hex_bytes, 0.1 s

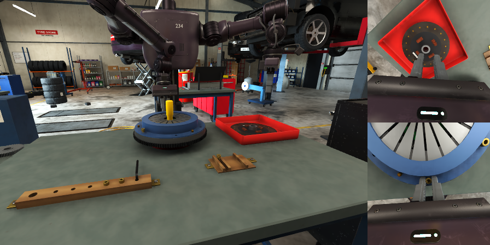R -85 193 797, 5 97 -22, -97 0 -22, 12. L 350 89 740, 0 100 0, -45 0 -89, 20. Base. Camera 1135, 0 29 96, 100 1 0

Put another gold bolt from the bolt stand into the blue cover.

8027FB812800800800FFF800800800800800800D16800800800
